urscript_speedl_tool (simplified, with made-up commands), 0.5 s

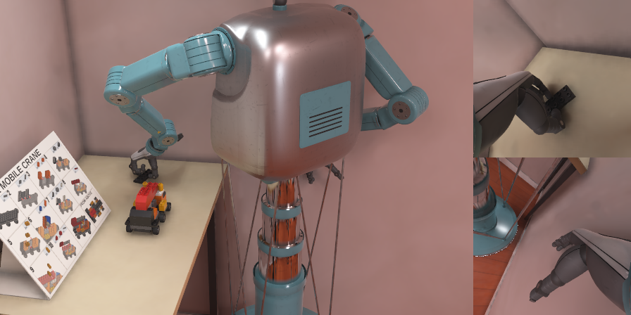R 298 994 1808, 41 91 -5, -78 38 51, 96, tips 15 -12 123, 21 106 124, 4 106 125. L -323 985 1803, 0 100 0, 92 0 -39, 15, tips 17 -25 107, 17 -67 108, 6 -44 67. Base. Camera 982, 0 45 89, 100 1 0

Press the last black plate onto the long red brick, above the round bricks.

right: speedl(in_tool([0.000, 0.000, 0.000, 0.00, 0.00, 0.00]), a=5)
right: rq_move(0)
right: set_thumb([0.000, 0.000, 0.000])
right: set_index([0.000, 0.000, 0.000])
right: set_middle([0.000, 0.000, 0.000])
left: speedl(in_tool([-0.017, 0.019, -0.059, 0.00, 0.00, -0.17]), a=5)
left: rq_move(254)
left: set_thumb([0.000, 0.000, 0.000])
left: set_index([0.000, 0.000, 0.000])
left: set_middle([0.000, 0.000, -0.006])
set_base([0.000, 0.000, 0.000])
